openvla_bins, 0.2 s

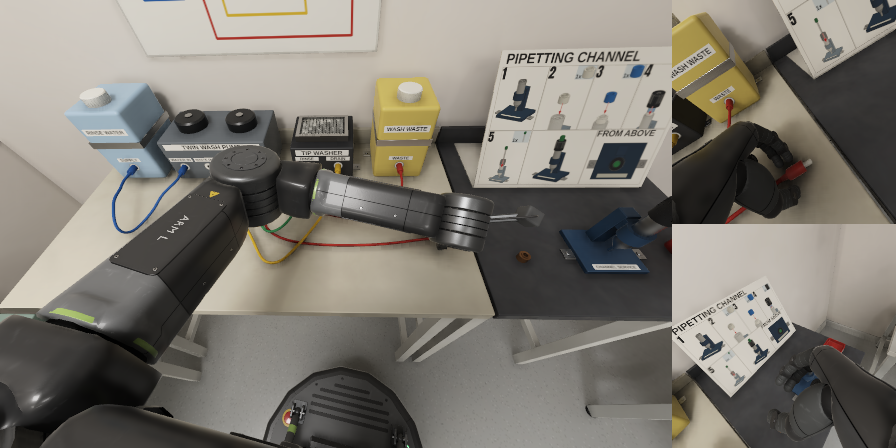R 398 -77 265, -29 1 96, 93 -21 29, 29, tips 15 25 125, 24 69 125, 7 69 126, -10 41 66, -22 39 59. L 227 27 552, 20 59 78, -4 80 -59, 29, tips 15 -25 124, 24 -69 125, 6 -69 125, -10 -41 66, -21 -39 59. Base. Head 12 46. Camera 481, -3 -60 -80

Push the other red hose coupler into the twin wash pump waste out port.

128 128 128 128 128 128 79 128 128 128 128 128 128 128 128 128 128 128 128 128 128 128 129 129 129 128 128 128 79 128 128 128 128 128 128 128 128 128 128 128 128 128 128 128 128 128 128 128 128
